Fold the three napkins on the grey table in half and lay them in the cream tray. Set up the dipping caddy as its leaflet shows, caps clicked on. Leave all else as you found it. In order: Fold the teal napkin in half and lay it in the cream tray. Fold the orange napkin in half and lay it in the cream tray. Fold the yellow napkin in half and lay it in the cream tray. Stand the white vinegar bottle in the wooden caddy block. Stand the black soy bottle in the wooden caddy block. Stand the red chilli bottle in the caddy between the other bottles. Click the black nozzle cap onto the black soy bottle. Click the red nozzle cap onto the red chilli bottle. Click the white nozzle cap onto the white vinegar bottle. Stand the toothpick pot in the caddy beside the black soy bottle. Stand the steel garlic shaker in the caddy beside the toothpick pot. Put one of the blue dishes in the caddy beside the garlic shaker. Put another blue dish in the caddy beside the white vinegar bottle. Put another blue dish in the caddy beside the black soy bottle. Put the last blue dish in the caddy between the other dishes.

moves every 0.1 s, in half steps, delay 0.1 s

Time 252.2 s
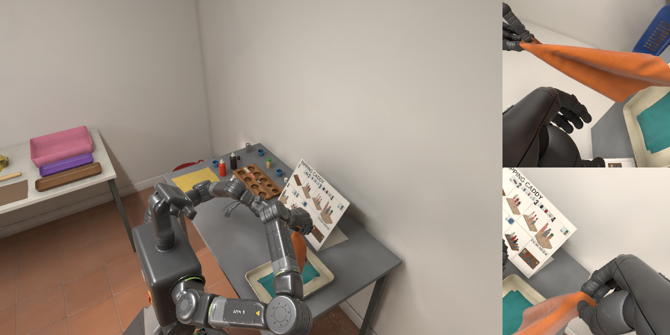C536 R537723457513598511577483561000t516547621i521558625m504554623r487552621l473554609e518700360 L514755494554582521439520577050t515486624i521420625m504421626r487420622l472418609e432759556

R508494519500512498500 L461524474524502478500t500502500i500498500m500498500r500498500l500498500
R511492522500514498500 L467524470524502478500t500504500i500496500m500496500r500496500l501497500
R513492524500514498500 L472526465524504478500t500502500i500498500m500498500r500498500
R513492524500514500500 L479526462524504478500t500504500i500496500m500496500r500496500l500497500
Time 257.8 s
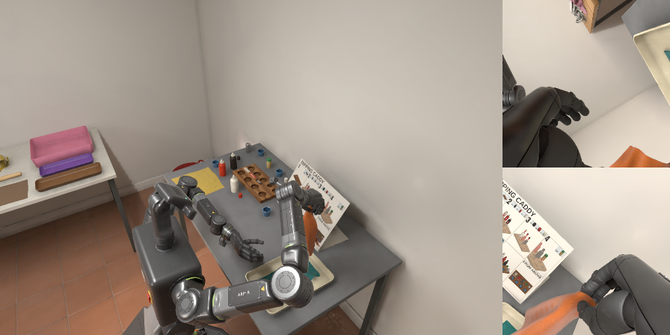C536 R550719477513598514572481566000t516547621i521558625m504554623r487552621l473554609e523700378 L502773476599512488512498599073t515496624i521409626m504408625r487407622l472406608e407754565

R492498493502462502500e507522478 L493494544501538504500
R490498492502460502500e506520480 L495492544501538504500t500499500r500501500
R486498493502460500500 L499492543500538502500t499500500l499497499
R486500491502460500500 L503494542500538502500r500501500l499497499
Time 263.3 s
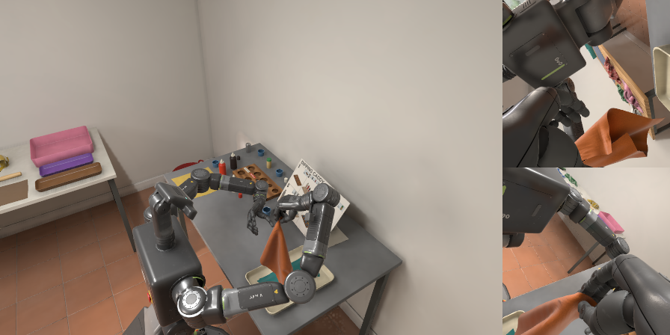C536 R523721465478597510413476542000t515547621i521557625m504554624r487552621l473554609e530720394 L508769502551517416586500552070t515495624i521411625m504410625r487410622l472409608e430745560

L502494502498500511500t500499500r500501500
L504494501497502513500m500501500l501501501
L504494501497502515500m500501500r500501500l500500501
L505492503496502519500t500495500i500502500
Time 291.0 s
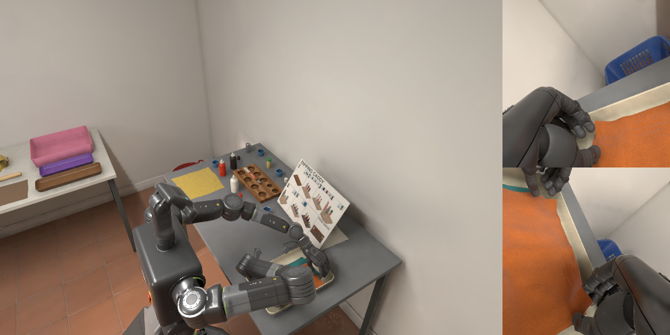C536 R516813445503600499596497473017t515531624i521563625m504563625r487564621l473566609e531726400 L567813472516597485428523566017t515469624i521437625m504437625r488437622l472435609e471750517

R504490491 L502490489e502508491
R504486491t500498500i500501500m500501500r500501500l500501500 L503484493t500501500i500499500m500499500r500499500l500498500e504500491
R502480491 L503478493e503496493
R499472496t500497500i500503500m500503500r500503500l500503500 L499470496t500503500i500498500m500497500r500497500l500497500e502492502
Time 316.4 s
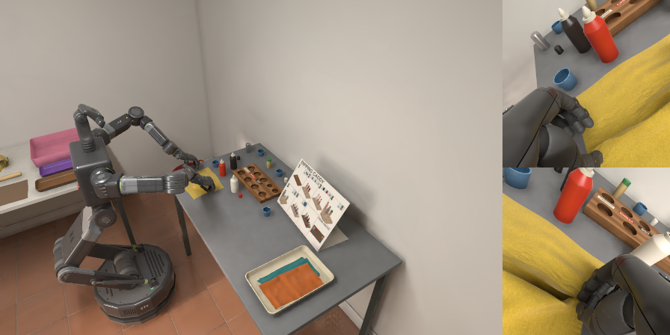C536 R424819633498600510586496551000t516544621i521559624m504558624r487556621l472558609e403736545 L396813679508600494411504454033t515477625i521429626m504429626r487428621l472427609e311729709

hold
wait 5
L502508500t500498500i500502500m500502500r500505500l500504500
L504518501498500502500t500493499i500503499m500502499
L504524501t500497500i500503500m500503500r500501500l500502500
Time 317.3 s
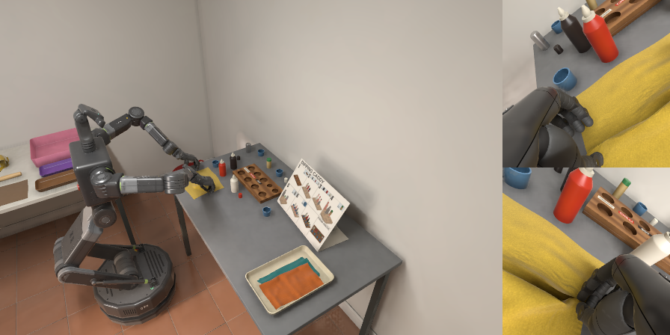C536 R424819633498600510586496551000t516544621i521559624m504558624r487556621l472558609e403736545 L396814679508600494411504454034t515477624i521429626m504429626r487430621l472428609e311729709

L502522502t500497500i500502500m500501500r500501500l500502500
L500520500t501492498i500505499m500503499l500501500
L498516500t500499500i500501500m500501500
L498510500t500495499i500503500m500502500
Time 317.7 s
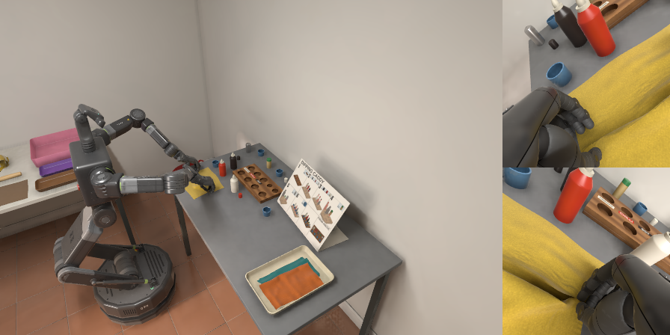C536 R424819633498600510586496551000t516544621i521559624m504558624r487556621l472558609e403736545 L396819679506600493411503454023t516470623i521433625m504431625r487432621l472430609e313733709

L500506500t499504501i500499501
Lt500499500i500501500r500505500l500505500
Lt500493499i500504499m500502500r500506500l500506500
L493506497t501487497i500507498m500503500
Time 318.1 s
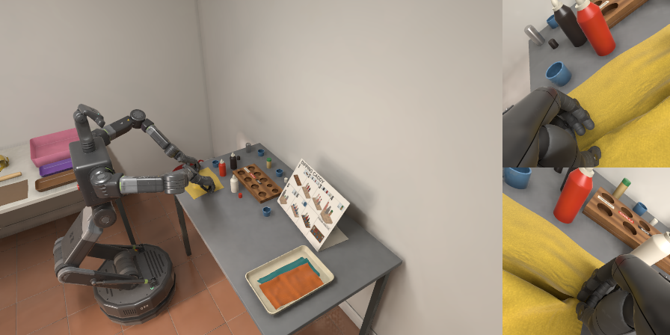C536 R424819633498600510586496551000t516544621i521559624m504558624r487556621l472558609e403736545 L397819679507600493411503454022t515471624i521434625m504433625r487434621l472433609e313734709

L493506495t501485496i499507498m500504499
L490506494t501489496i499506498m500505499r500502500l500502500e500500500
L489506494e500498500
L489504494i500502500r500502500l500502500e500498500
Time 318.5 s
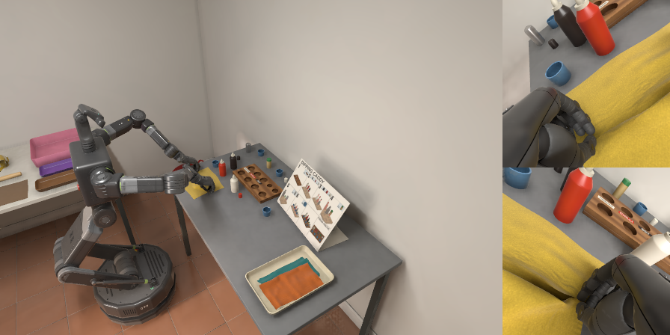C536 R424820633498600510586496551000t516544621i521559624m504558624r487556621l472558609e403736545 L396820679507600494411504454002t517456620i520442623m504435624r487439621l472437609e313734709

L489504494t500499500
Li500502500m500504499
L491504496t500498500m500505500r500501500l500501500
hold
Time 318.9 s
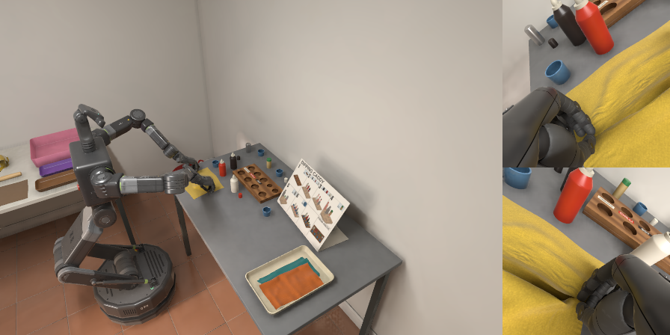C536 R424820633498600510586496551000t516544621i521559624m504558624r487556621l472558609e403736545 L395820678507600494411504454001t516455620i520443623m504436624r487440621l472438609e312733709

Li500502500r500502500l500501500
Lt500497499i500503499m500505499l500502500
hold
Li500503499m500505499r500501500
Lt500497499
hold
Li500503499m500504499r500501500
Lt501497499i500504499l500501500
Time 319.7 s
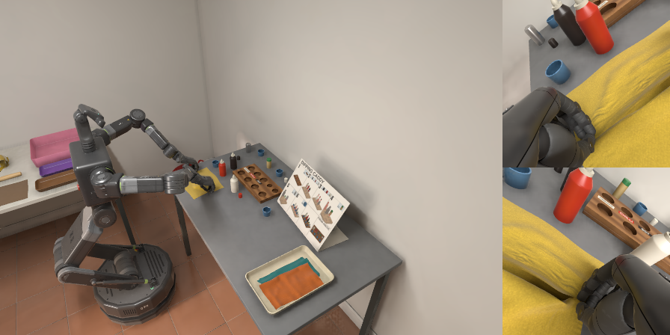C536 R424820633498600510586496551000t516544621i521559624m504558624r487556621l472558609e403736545 L395820678507600494411504454000t516454620i521443623m505439624r487443621l472441609e312733709

hold
Lt501496499
hold
Lm500504500
Li500504499r500501500l501501500
Li500505499
R500502498 L495500497t500495498m500504499
R500498498 L495498497r500501500l500501500
R500492498 L495492497i500505498m500504499
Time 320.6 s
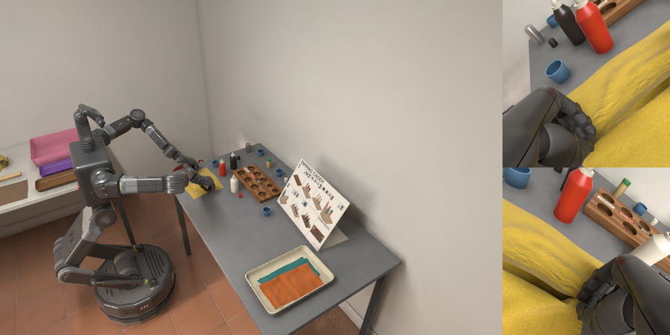C536 R424819633498600510586496551000t516544621i521559624m504558624r487556621l472558609e403736545 L395820678507600494411503454000t516454620i521444624m505442624r487444621l473442609e312733709

R497486497 L498484498i499506498r500501500l500501500
R498480498 L498478498t501495498
R498480498 L498478498r500501500l500501500
R500482500 L498484498t499509504i501499501m499498502r500502500l500502500
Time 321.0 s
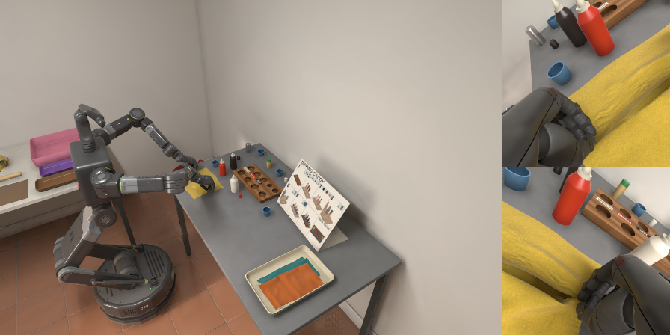C536 R424817633498600510586497551000t516544621i521559624m504558624r487556621l472558609e403734544 L394817678507600493411503454000t516454620i520444624m505444623r487445621l473444609e311731709

R500488498 L498488500t499506504i501502501m499501502r500504500l500504500
Lt499504503m500502502l500503500
R498496498 Lt500498501i500505500m500505500
Lt500499500i500503500m500501500
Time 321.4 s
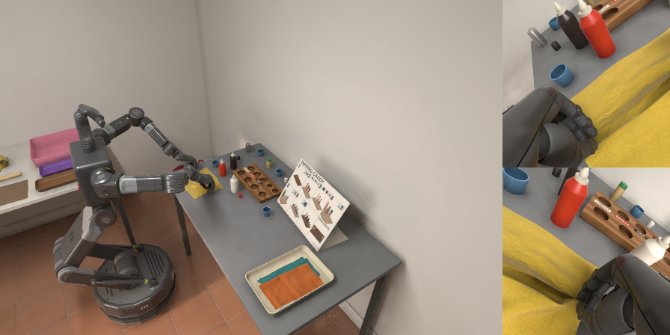C536 R424815633498600510586497551000t516544621i521559624m504558624r487556621l472558609e403734544 L394815678507600493411503454000t515460624i521446625m504445626r487449621l473447609e311730710

Lt501492498i499504499m500502499
Lt502485495i499508497m500504498
Lt502482493i499509496m501505498
L498494498t502487494i499508496m500503498r500499500l500499500
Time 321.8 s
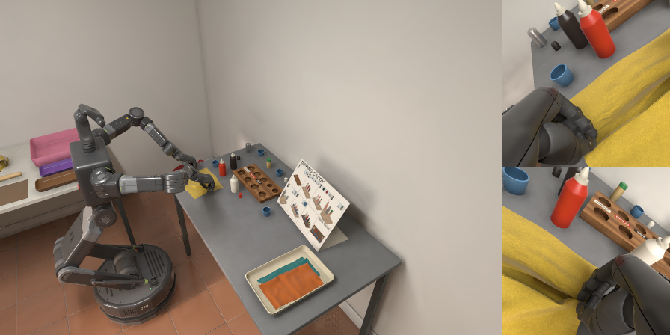C536 R424815633498600510586497551000t516544621i521559624m504558624r487556621l472558609e403734544 L394815678507600493411503454000t514455624i521447626m504448625r487449621l473447609e311730710

L500490498t502496498i500503498m500499500r500496500l500496500
L500484498t501507501i500497500m500495501r500494500l500494500
L500484500t500515501i501490500m500491501r500489500l500493500
L498484500t500510501i500495501m500494501r500495500
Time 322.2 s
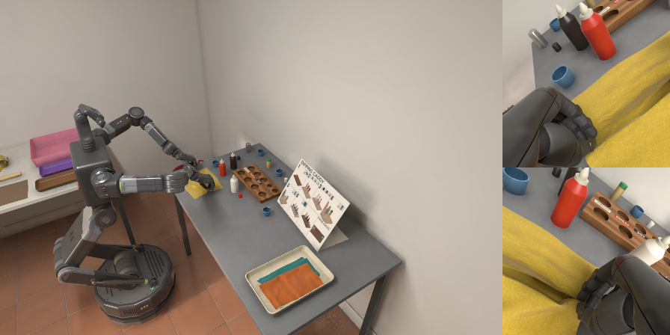C536 R424815633498600510586497551000t516544621i521559624m504558624r487556621l472558609e403734544 L395813678507600493411503454002t515461624i521444625m504444625r487443621l473441609e311729710

L498486500t500511500i500491500m500492500r500492500l500492500
L498488498t500503500i500498500m500497500r500497500l500495500
L498490498t500507500i500493499m500492500r500492500l500492500
Lt500503500i500497500m500497500r500497500l500497500
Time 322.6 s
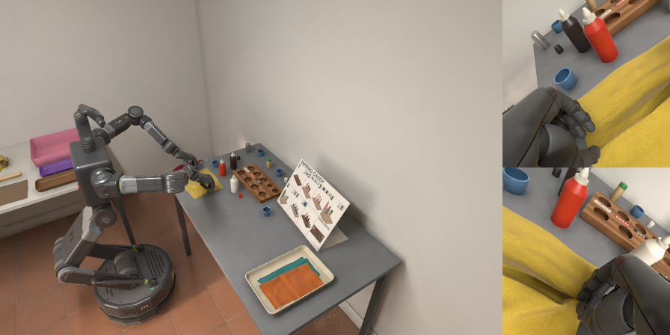C536 R424815633498600510586497551000t516544621i521559624m504558624r487556621l472558609e403734544 L394811678507600493411503454017t515469624i521437625m504437625r487437621l472435609e310728710

Lt500508500i500492500m500492500r500493500l500492500
hold
hold
hold
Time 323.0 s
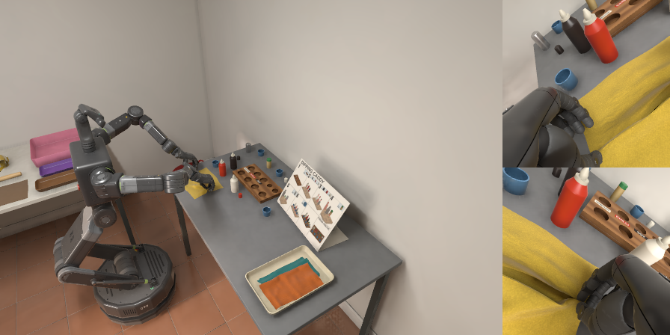C536 R424815633498600510586497551000t516544621i521559624m504558624r487556621l472558609e403734544 L394811678507600493411503454034t514478624i521429625m504429625r487429621l472426609e310728710

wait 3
L502510500t501505500i500495500m500495500r500494500l500495500
L502524502
L502532502
L500530500t500502500m500498500
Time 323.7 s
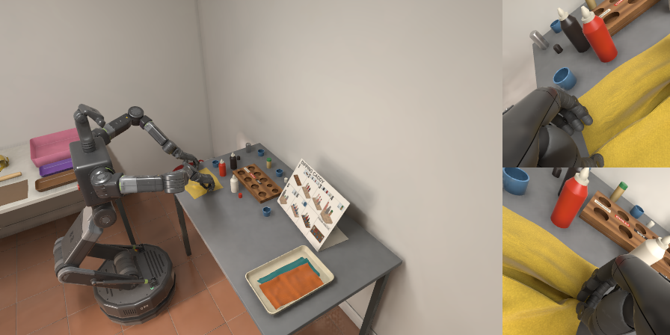C536 R424815633498600510586497551000t516544621i521559624m504558624r487556621l472558609e403734544 L395813678507600493411503454041t515481624i521425625m504425625r487424621l472422609e311729710

L498524498l500499500
L498518498e505510497
L498512500e505504497
L498508500
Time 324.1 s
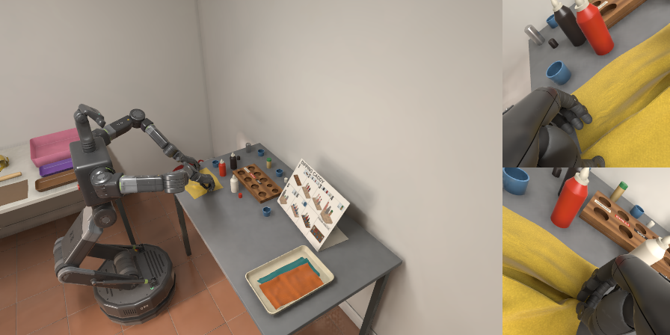C536 R424815633498600509586497551000t516544621i521559624m504558624r487556621l472558609e403734544 L395819678507600493411503454045t515483624i521424625m504423625r487423621l472421609e312733709

hold
L498504498t500498500i500502500m500502500r500502500l500502500
L496504499t500494500i500503500r500506500l500506500
L493504497t501487498i499506499m500503499
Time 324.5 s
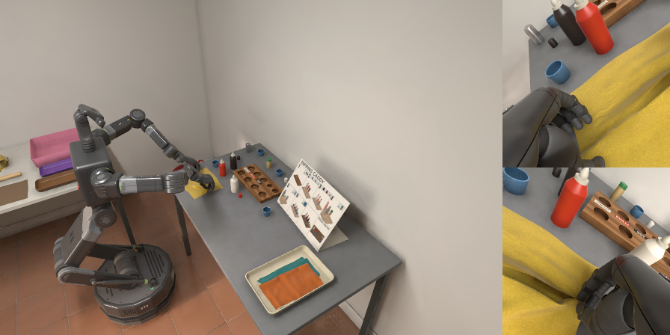C536 R424815633498600510586497551000t516544621i521559624m504558624r487556621l472558609e403734544 L395819678507600493411503454044t515483624i521425625m504424625r487425621l472423609e312733709

Lt501481497i499508499m500505499r500504500l500504500
L493504497t501483497i500508499m500506499r500503500l500503500
L493502495t500489498i500507499m500507500r500504500l500504500
L490502494t500494499i500505499m500507500r500505500l500505500
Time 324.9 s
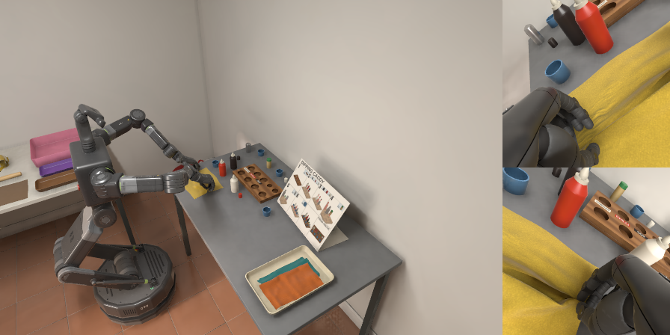C536 R424815633498600509586497551000t516544621i521559624m504558624r487556621l472558609e403734544 L395819678507600494411503454021t516466621i521433624m504426624r487430621l472428609e312733709

L489502494t500495499i500505499m500508499r500505500l500505500
Lt500496499m500507499r500504500l500504500
L491502496t500496499i500504499m500506499r500504500l500504500
L491502496i500503500m500505500
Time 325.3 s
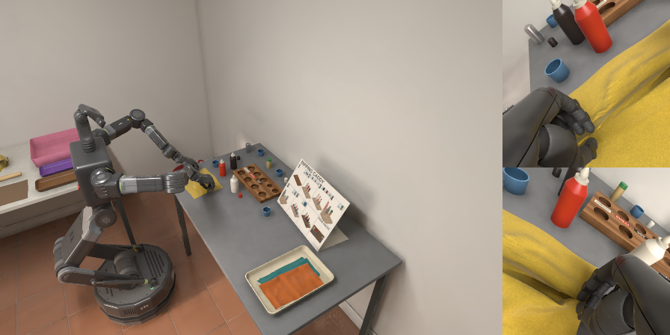C536 R424815633498600510586497551000t516544621i521559624m504558624r487556621l472558609e403734544 L394820677507600494411503454009t516460620i521439623m504433624r487436621l472433609e311733710

L491502496t500497500i500503500r500503500l500503500
L491502496i500503500m500504500
Li500502500m500505499r500503500l501502500
Lt500502501i500500501l501503500
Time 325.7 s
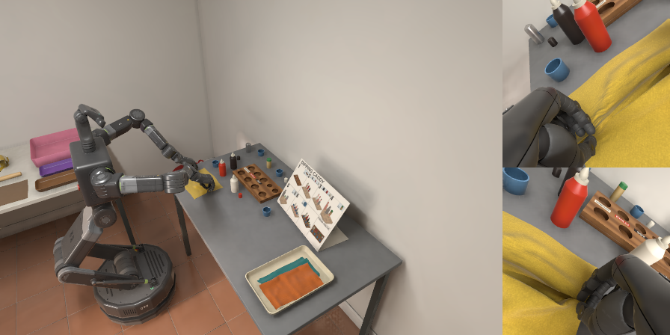C536 R424815633498600510586497551000t516544621i521559624m504558624r487556621l472558609e403734544 L393819677507600494411503454003t516457620i521442623m504435624r487439621l472437609e311734710

Lt499505502i500499501m500503500r500503500
Lt499506503i500498501l500502500
Lt499506502
Lr500501500l500501500
Lt500504501r500501500l500502500
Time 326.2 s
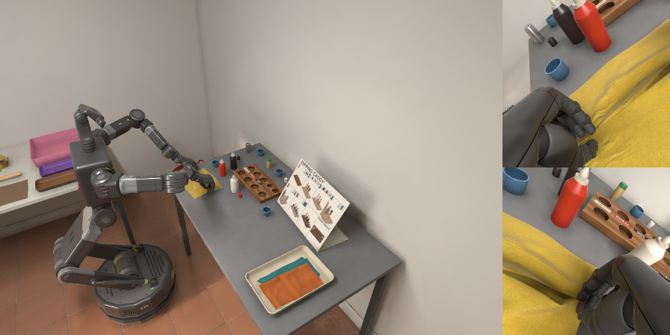C536 R424815633498600510586497551000t516544621i521559624m504558624r487556621l472558609e403734544 L393819677507600494411503454009t515462623i521441624m504436625r487442621l473440609e311734710

Li500499501
Lt500503501m500502501
Lt500504501i500499500
Lr500501500
Lt500502501
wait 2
L496498499t500502500r500499500l500499500
L496492499500498500500t500503500i500498500m500500499r500496500l500496500
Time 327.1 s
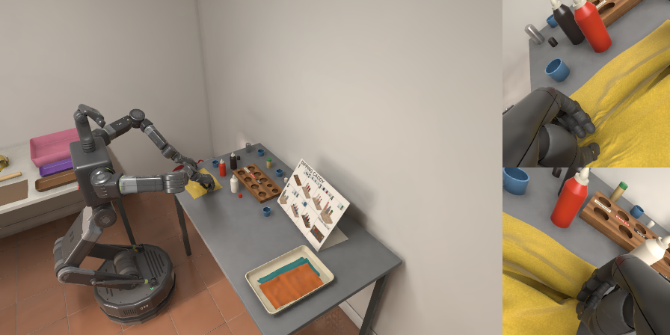C536 R424815633498600510586497551000t516544621i521559624m504558624r487556621l472558609e403734544 L393819677507600494411504454013t515466624i521439625m504437625r487444621l473442609e311733710

L493486497t500508501i500493501m500495500r500490500l500491500
L493480495t500504501i500497501m500498500r500492500
L493482495t500507500i500493500m500493500r500490500l500490500
L495488497t500501500i500499500m500499500r500497500l500497500
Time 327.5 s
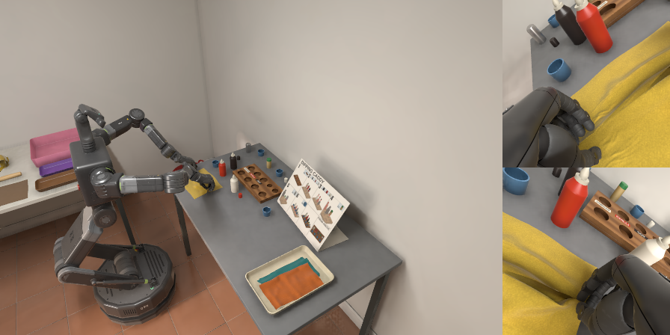C536 R424815633498600509586497551000t516544621i521559624m504558624r487556621l472558609e403734544 L392817676507600494412503453023t515472625i521434626m504434625r487435621l473433609e310732710

L495494497t500506500i500494500m500494500r500493500l500493500
L495498497t500501500i500499500m500499500r500499500l500499500
L495504497t500507500i500494500m500494500r500494500l500493500
L497510497t500510500i500491500m501491500r500491500l500492500
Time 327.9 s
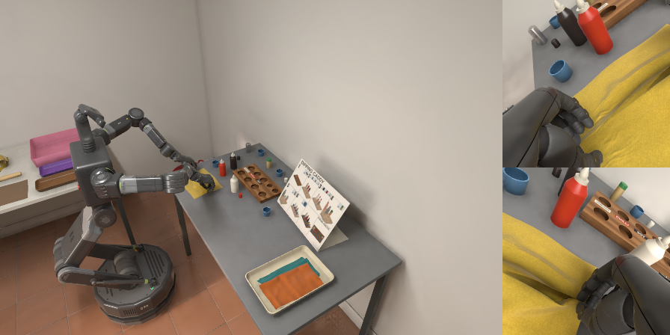C536 R424815633498600510586497551000t516544621i521559624m504558624r487556621l472558609e403734544 L391816676507600494412503453031t515476625i521430626m503430625r487429621l472427609e310732711

L498514498t500509500l500492500
L498512498m500495500l500495500e505506497
L498510500e505502497
L500506500
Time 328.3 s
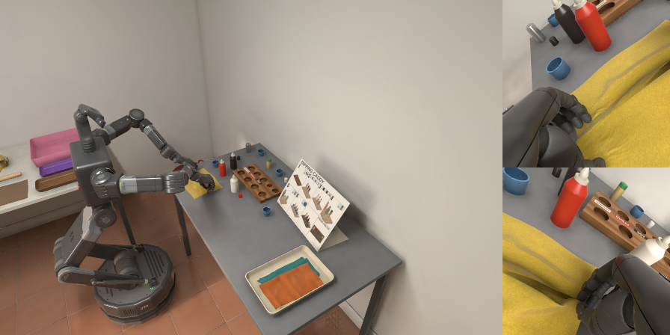C536 R424815633498600510586497551000t516544621i521559624m504558624r487556621l472558609e403734544 L391819676507600494412503453049t515485625i521421626m504421625r487421621l472419609e310733710

L498504500
L498504498502500500500t500501500i500498500m500498500r500498500l500498500
L496504499t501503500i500497500m500497500r500497500
L493504497i500498500m500498500r500498500
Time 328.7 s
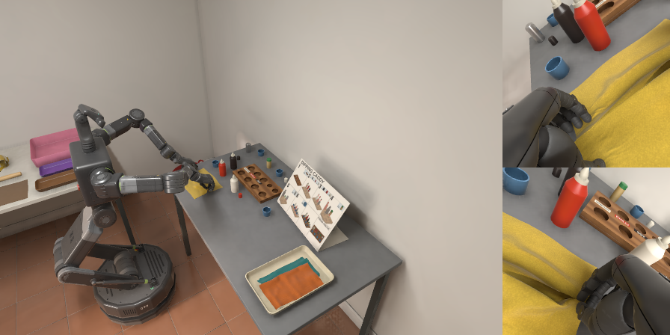C536 R424815633498600510586497551000t516544621i521559624m504558624r487556621l472558609e403734544 L391819676507600494412503453050t515486625i521421626m504420625r487420621l472418609e311733710

L491504496t501506500i500496500m500497500r500496500l500497500
L490504494i500498500m500498500r500498500l500498500
L490504494t501511500i500495500m500495500r500495500l500496500
L489504494t501510500i500499500m500499500r500499500l500499500
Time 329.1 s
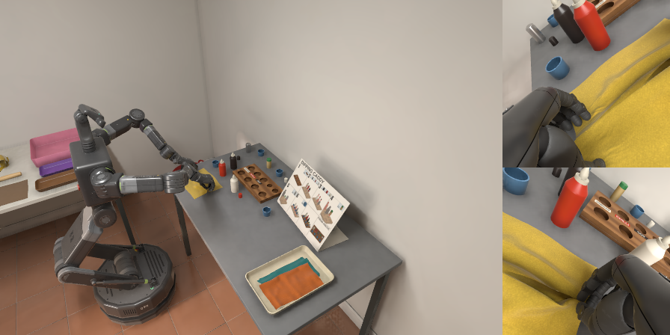C536 R424815633498600509586497551000t516544621i521559624m504558624r487556621l472558609e403734544 L391819676507600494412504454054t515486624i521417626m504417625r487416621l472414609e311733710

L489504494t501515499i500495500m500495500r500495500l501498500
L489504494t501512499i500499500m500499500r500499500
L490504494t500517499i500494500m500494500r500494500l500495499
L490504494t500513499i500497500m500497500r500497500
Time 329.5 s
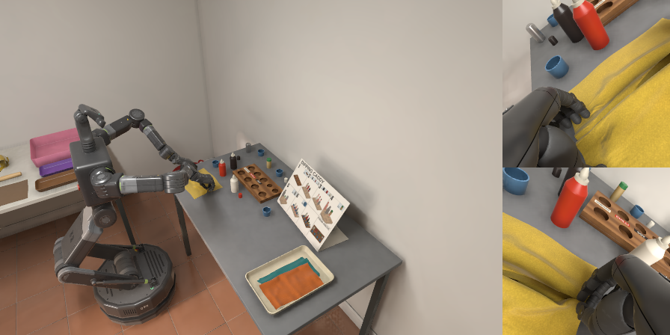C536 R424815633498600510586497551000t516544621i521559624m504558624r487556621l472558609e403734544 L390819675507600494412504453066t516494624i521413626m504413625r487412621l473411609e310733710

L490504494t500515499i500494500m500493500r500494500l500494498
L489504494m500496500
L489504494t500510498i500494500m500494500r500494500l500494498
L490502494t499507498i500495500m501494500r500495500l500496498
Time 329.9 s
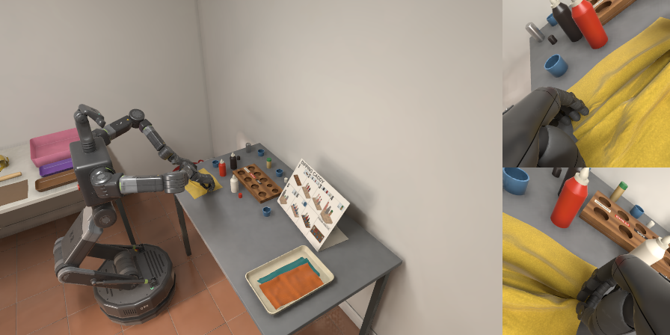C536 R424815633498600510586497551000t516544621i521559624m504558624r487556621l472558609e403734544 L389819674507600494412504453086t516508624i521407626m504407625r487406621l473406607e310734711

L491502496i500495500m501493500r500495500l500496498
L491502496i500496500m501493500r500496500
L493500495t500498501i500497500m501492500r500496500l499495498
L493500495t500495502i500498500
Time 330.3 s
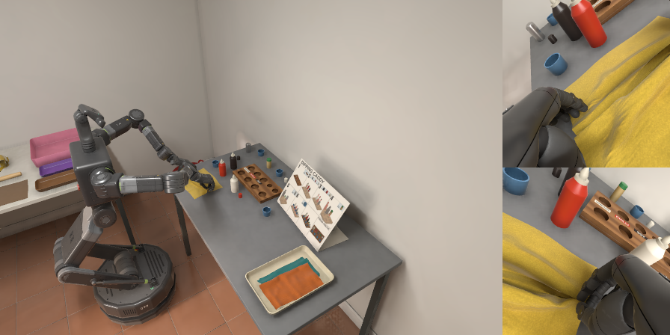C536 R424815633498600510586497551000t516544621i521559624m504558624r487556621l472558609e403734544 L387820673508600495412504453096t515515622i521399626m504400625r487400622l473402606e309734711

Lt500494502m500495499
Lt500494502m500501500
Lt501495502m499503500
Lt501494502
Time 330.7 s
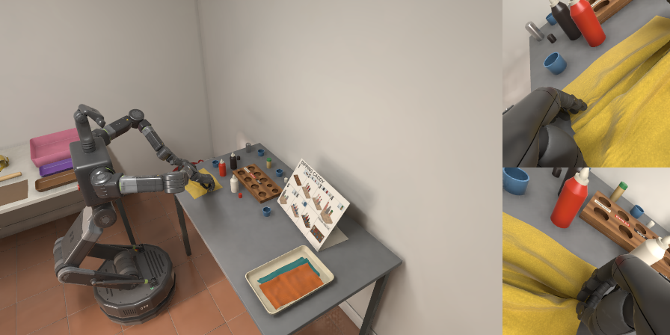C536 R424815633498600510586497551000t516544621i521559624m504558624r487556621l472558609e403734544 L386820673507600494412504454096t514511623i521398626m505394625r487398622l472399604e309734711

Lm500502500
L498500500502500498500t501497501i500498499m500499500r501497500l500498499
L498498500505500493500m500498500
L496496499506498489500
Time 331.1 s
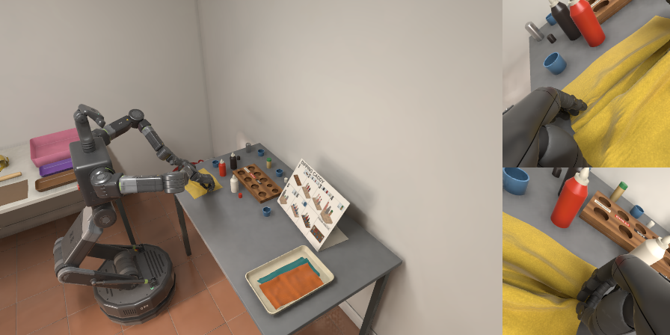C536 R424815633498600510586497551000t516544621i521559624m504558624r487556621l472558609e403734544 L386819673508600495411505454096t515510624i521399626m504396625r488395622l472397603e309734711

L496496499505498487500
L495496497506498489500t501497501
L497498495
L496500491
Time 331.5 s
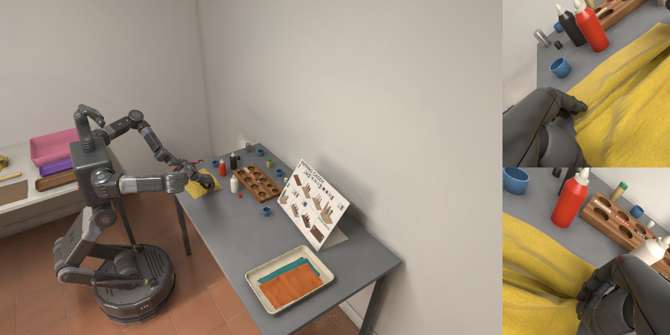C536 R424815633498600510586497551000t516544621i521559624m504558624r487556621l472558609e403734544 L386818672514599498412512453096t515510624i521400626m504396625r488395622l472397603e308736712

L493502487e509500494
L490502484t503498501
L490502482
L489504480t505502500
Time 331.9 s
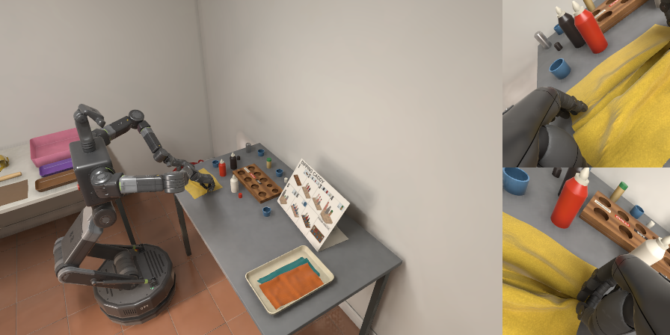C536 R424815633498600509586497551000t516544621i521559624m504558624r487556621l472558609e403734544 L385818671515599498412512453093t512506625i521400626m504396625r488395622l472397603e309735711

L487504480t505503499
L487504480t506505499
L487504480t506506498
L490504482t505507498
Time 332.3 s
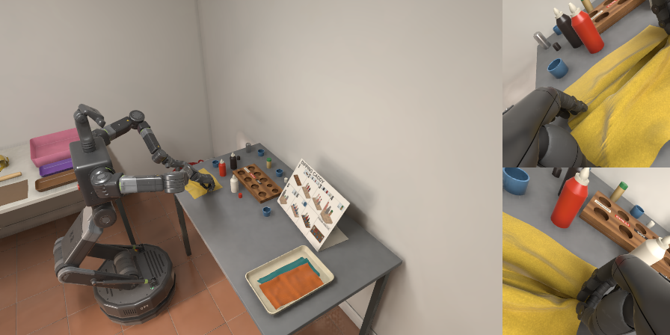C536 R424815633498600509586497551000t516544621i521559624m504558624r487556621l472558609e403734544 L384818668515599498412513453092t514505625i521400626m504396625r488395622l472397603e309736711

L493504485t505508498
L496498491t504508498
L496488493
L498476500498500500500t502502499i500497499m500502500r500502500l500501501
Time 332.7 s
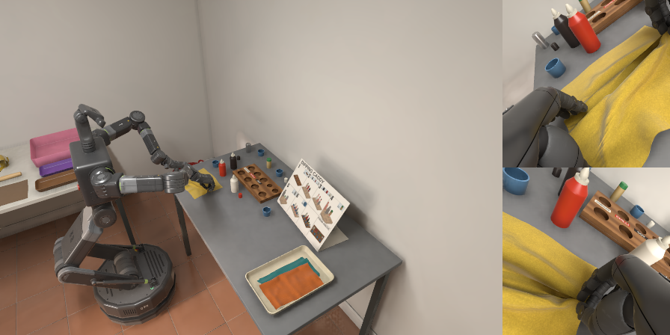C536 R424815633498600509586497551000t516544621i521559624m504558624r487556621l472558609e403734544 L383818666515599498412512453096t518512623i521400626m504396625r488395622l472397603e310737711

L502464508497500505500t498497501
L505468511t496495501e493470504
L504480507498500502500t496496501i500497499e498476500
Le500490500
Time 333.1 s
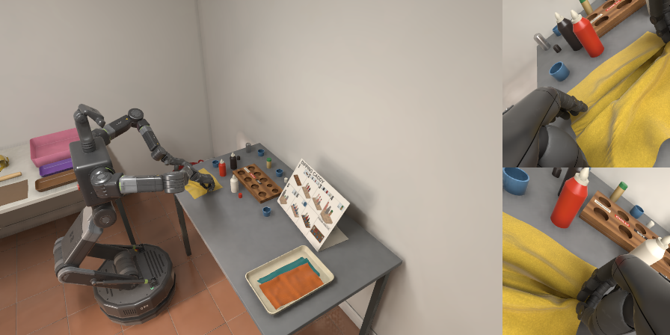C536 R424815633498600510586497551000t516544621i521559624m504558624r487556621l472558609e403734544 L383813667513599497412509453095t516509624i521401626m504397625r488397622l472398604e309732711

hold
L498498498
hold
Lt500495500i500498499m500503500r500503500
L500498502500500502500t500494500i500500499m500506500r500505500l500502501
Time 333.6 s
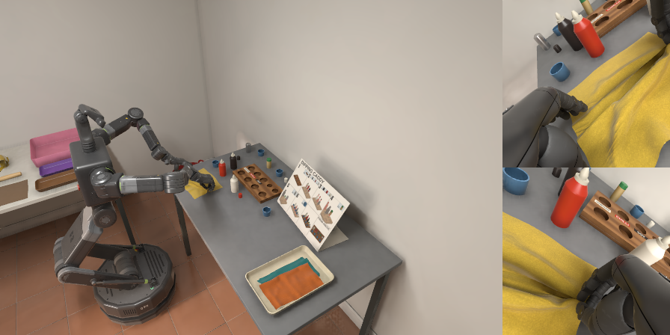C536 R424815633498600510586497551000t516544621i521559624m504558624r487556621l472558609e403734544 L383813667512599496412509453093t515508624i521401626m504398625r488397622l472398604e309732711

L506500507498498502500t500493500i500503499m500508500r500507500l500504502
L511502514498496502500t500494500i500505498r500511500l500507503
L516504517498494502500t500491500i500505498m500507500r500507500l501506503
L516504519499494504500t500487500i500508499m500510500r499509500l501506503
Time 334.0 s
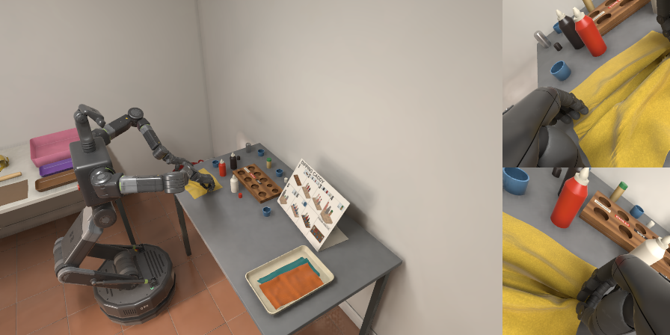C536 R424815633498600510586497551000t516544621i521559624m504558624r487556621l472558609e403734544 L385813669511599496413508452079t515500624i521407626m504406625r488407622l472404606e309731711

L519504520497494505500t500492500i500512500m500512500r499511500l500509502
L519502520497494503500t500490500i500513500m500512500r500512500l500510502
L517502521498494502500t500488500i500513500m500512500r500512500l500512501
L514502515498496502500i500511500m500512500r500511500l500512500
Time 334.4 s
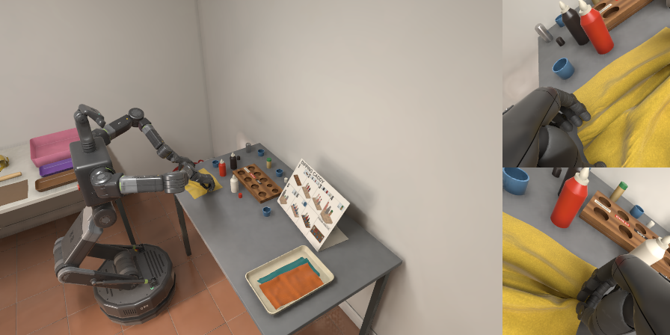C536 R424815633498600510586497551000t516544621i521559624m504558624r487556621l472558609e403734544 L389814673508599494415504448053t515488624i521420625m504420625r487420622l472415609e310732710

L508502510498496502500t500490500i500506500m500510500r500505500l500511500
L503502505t500497500i500504500m500505500r500505500l500504500
L500502502t500498500i500504500m500503500r500504500l500504500
Lt500498500m500501500
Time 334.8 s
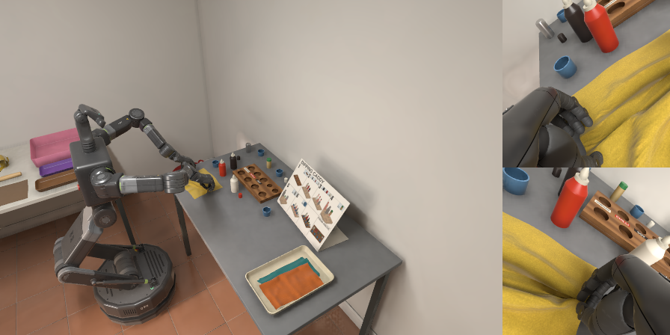C536 R424815633498600510586497551000t516544621i521559624m504558624r487556621l472558609e403734544 L390815675507600494416503446032t515477624i521430625m504431625r487430622l472426609e311732710

Lt500497500i500501500m500501500
Lt500499500i500501500
Lt500499500l500501500
Lt500494499i500504500m500502500
Lt500498500i500501500m500501500
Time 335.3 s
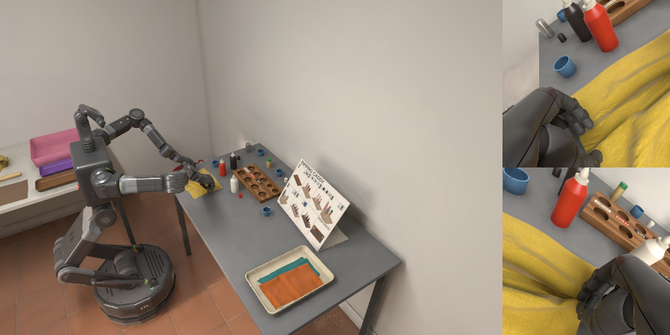C536 R424815633498600510586497551000t516544621i521559624m504558624r487556621l472558609e403734544 L390815675507600494416503446028t515475624i521432625m504432625r487431622l472429609e311733710

Lt500492498i500503499m500502499
Lt500502500i500498500m500499500
Lt500503501
hold
